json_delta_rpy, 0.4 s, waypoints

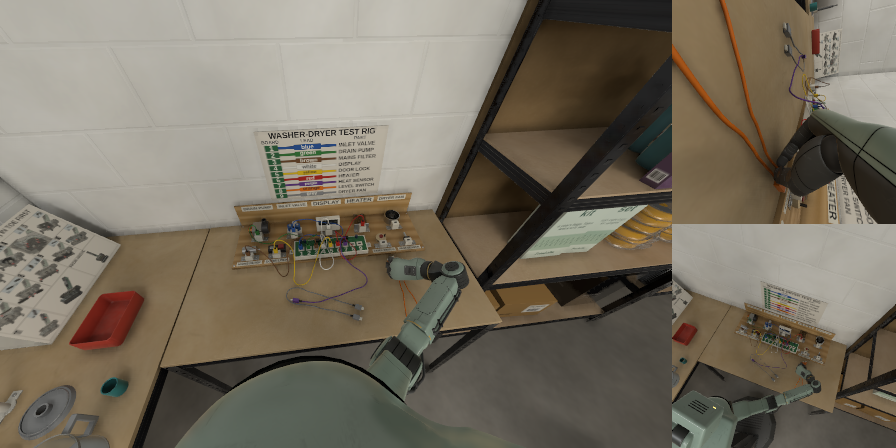R 535 -405 837, 70 -16 -69, 24 97 2, 0, tips 18 46 148, 22 66 150, 8 52 81, -13 49 73. Base. Head -17 46. Camera 106 -23 1627, 67 -20 -72, -29 -96 0

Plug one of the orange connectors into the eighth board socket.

{"arm": {"position": {"x": 0.9, "y": 2.8, "z": -0.1}, "rotation": {"roll": 0.0, "pitch": 0.2, "yaw": 0.0}, "thumb": {"thumb_x": 2.0, "thumb_y": 6.1, "thumb_z": -1.0}, "index": {"index_x": 1.1, "index_y": -7.2, "index_z": -2.0}, "middle": {"middle_x": 0.0, "middle_y": 1.0, "middle_z": -2.0}, "ring": {"ring_x": 0.0, "ring_y": 1.0, "ring_z": -2.0}}}
